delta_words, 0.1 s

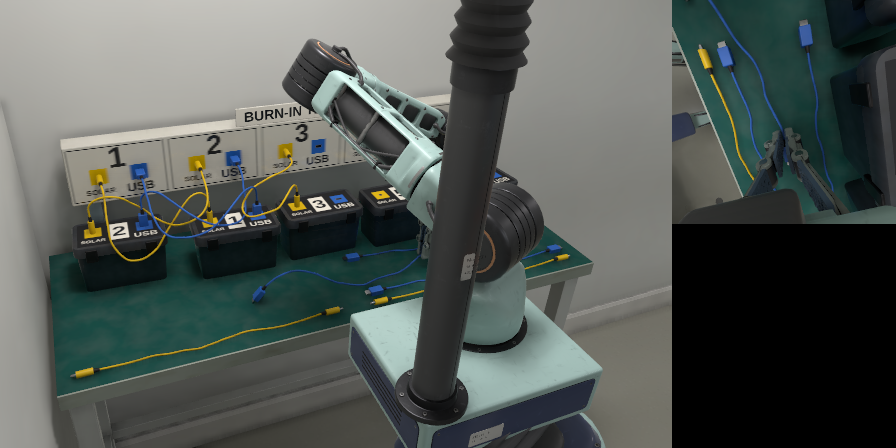R 225 750 1145, -1 100 -1, -39 0 92, 6. Camera 795, 2 52 85, 100 -4 0

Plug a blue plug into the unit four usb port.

R right 13 down 18 away 5 tipaway 0 close 6
